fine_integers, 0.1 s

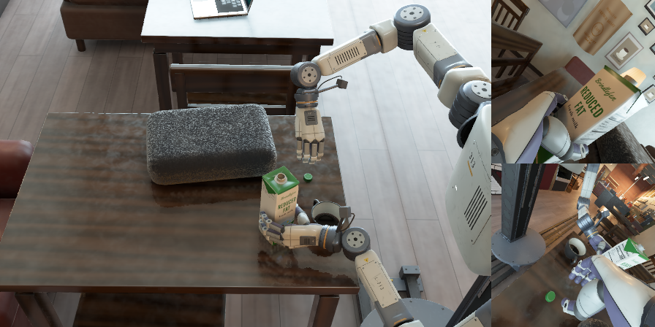R 404 -352 118, 0 0 -100, -14 99 0, 38, tips 15 21 124, 21 73 125, 4 73 125, -13 74 121, -28 76 109. L 513 -156 96, 50 -85 -17, -86 -51 0, 65, tips 15 -5 124, 21 -85 125, 4 -85 125, -13 -85 121, -27 -84 109. Camera 625 701 1209, -2 -68 -74, -100 1 2
40446,-35192,11764,2223,-31315,-9,3757,1530,2063,12398,2113,7310,12498,377,7331,12504,-1265,7369,12134,-2793,7596,10941,51257,-15565,9623,17441,-9972,14682,6502,1501,-507,12440,2128,-8487,12530,415,-8531,12528,-1259,-8498,12136,-2743,-8400,10927

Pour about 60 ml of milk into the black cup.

40445,-35196,11764,2223,-31316,-9,3805,1540,2073,12399,2116,7303,12500,379,7344,12505,-1262,7376,12130,-2794,7614,10940,51289,-15535,9617,17450,-9959,14681,4705,1601,-3207,12140,2028,-7287,12430,415,-8096,12430,-1257,-8254,12139,-2747,-8306,10947
